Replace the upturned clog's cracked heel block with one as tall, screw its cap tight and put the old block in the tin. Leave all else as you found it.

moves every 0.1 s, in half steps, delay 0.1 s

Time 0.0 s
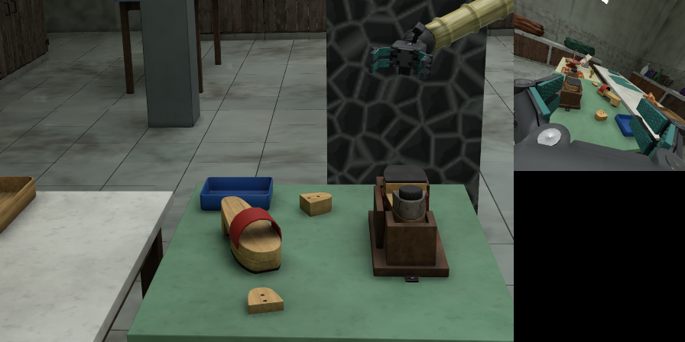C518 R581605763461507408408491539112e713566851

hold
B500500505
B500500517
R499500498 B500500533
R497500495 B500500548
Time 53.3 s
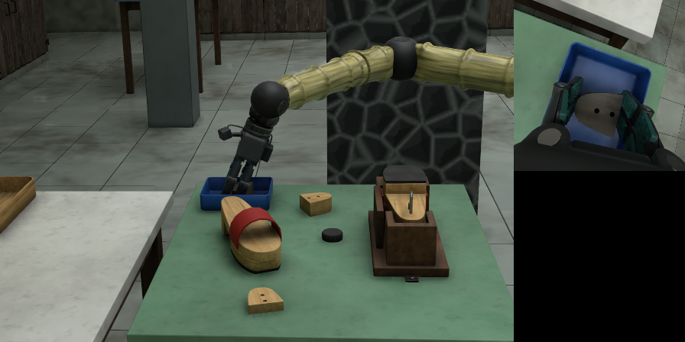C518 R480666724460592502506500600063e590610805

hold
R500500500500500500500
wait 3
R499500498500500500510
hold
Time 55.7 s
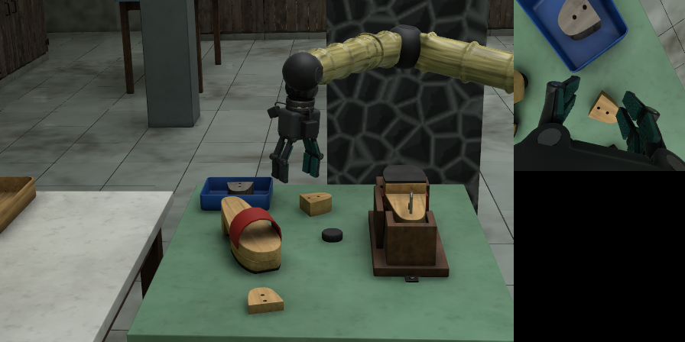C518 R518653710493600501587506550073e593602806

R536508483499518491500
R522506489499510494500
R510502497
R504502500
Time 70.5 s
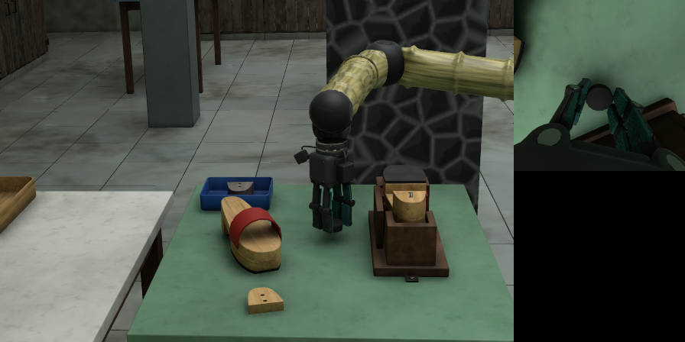C518 R533661663500600500575500566041e575607776

R505382492500422500500e503450489
R510390489501416497500e501454483
R514398485501416497500e500462481
R521408476502416499500e504442475
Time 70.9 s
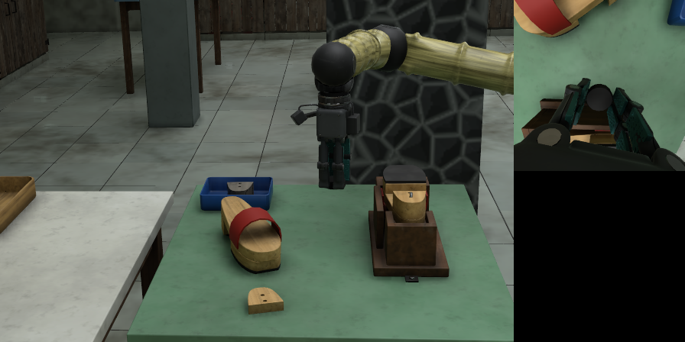C518 R535637662500600500525500597041e576597774

R536432462500416500500e505438474
R552454446499416498500e497462464
R562482435501414497500e496466458
R566498431501414497500e496466454
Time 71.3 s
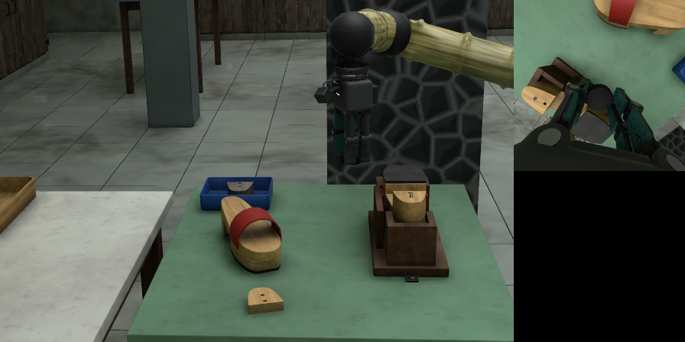C518 R544624652500600500463500593041e576586768

R574500426499416498500e490486448
R577502422499418498500e484506442
R571510428499428498500e483512440
R562516435499442498500e485514444
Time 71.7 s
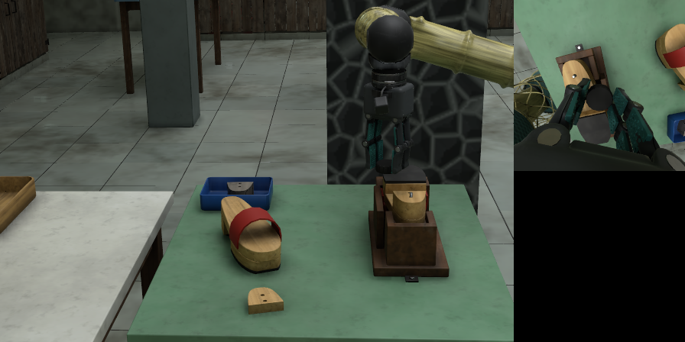C518 R560624636500600501415499553041e574583756

R543520456499460498500e489516462
R525524476500476500500e492518479
R511518491500488500500e495514491
R503510498499494498500e497508499
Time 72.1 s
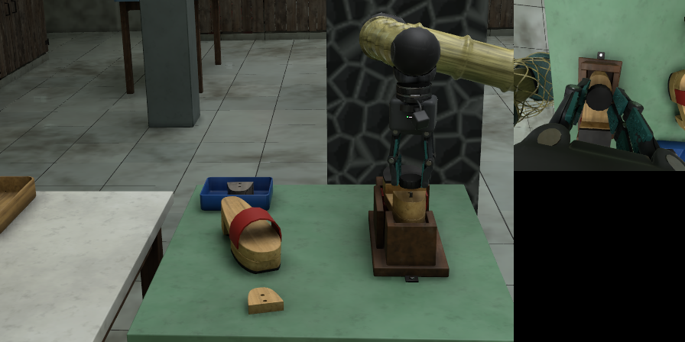C518 R568629628499600501404499528041e571586747

hold
hold
hold
R502506499
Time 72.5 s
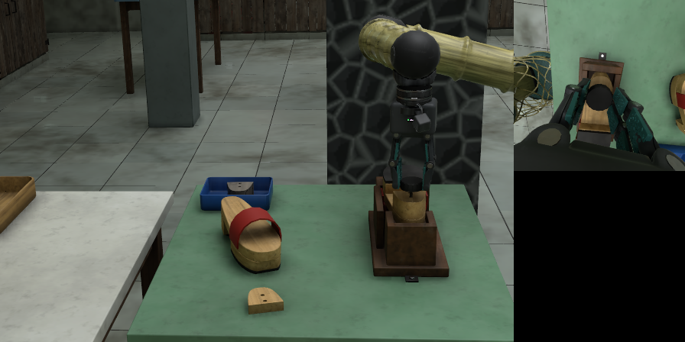C518 R568629628500600500404500527041e571587747

R500514500
R499516498
R499512498
R500508500501506502500
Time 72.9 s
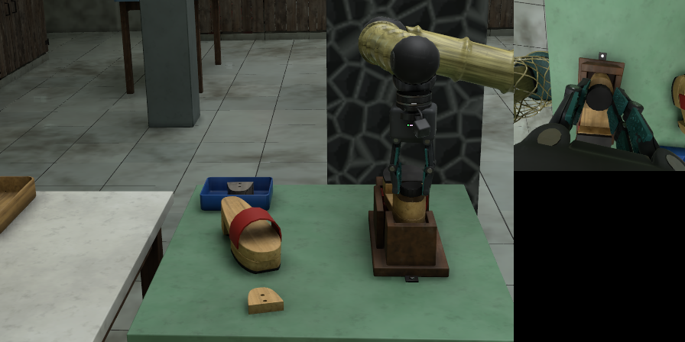C518 R568632628500600500404500527041e571588747

R502508499499518503500
R501504497498552501500e503492501
R501502497500586500500e504486500
R501502497498602501500e507476500
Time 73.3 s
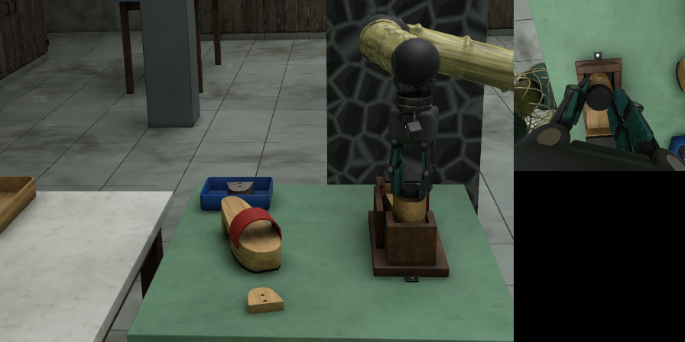C518 R568633628500600500415500552041e571586747

R501502497499606503500e509468504
R499502498499606503500e511464498
R499502498501606502500e512464500
R499502498501606502500e512464497
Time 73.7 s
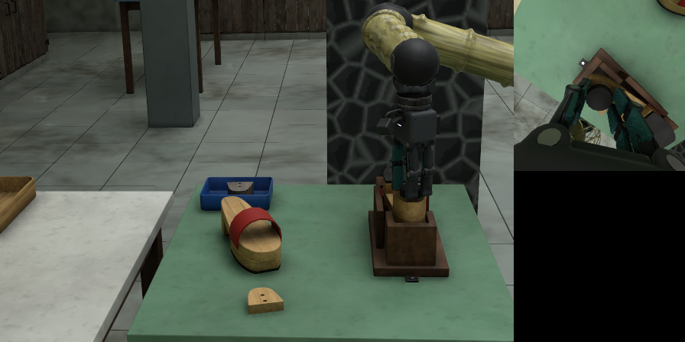C518 R568633628500600500477500597041e573580748

R499502498502606503500e512464497
R499502498502606503500
R499502498502606503500e516458495
R499502498501606502500
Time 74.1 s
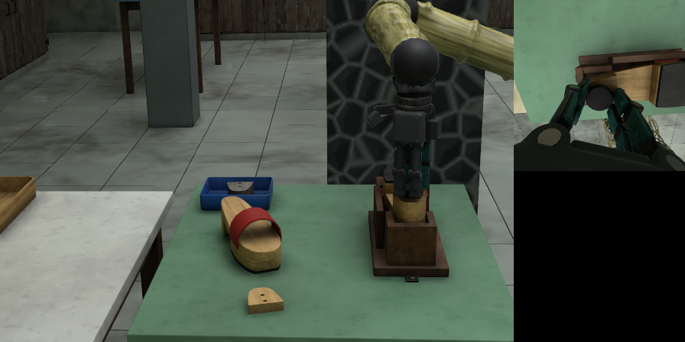C518 R568633628500600500553500585041e576572748

R499502498501606502500e518458494
R499500498501606502500e516460493
R499500498501606502500e519458493
R500500500502606503500e523452491
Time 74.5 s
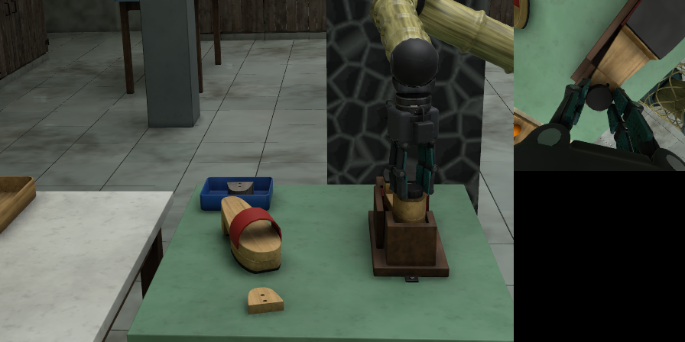C518 R568633628501600500598500521041e579563747

R498500501502608503500
R498500501500610504500e528448488
R498500501500610504500
R498500501502610503500e533446481
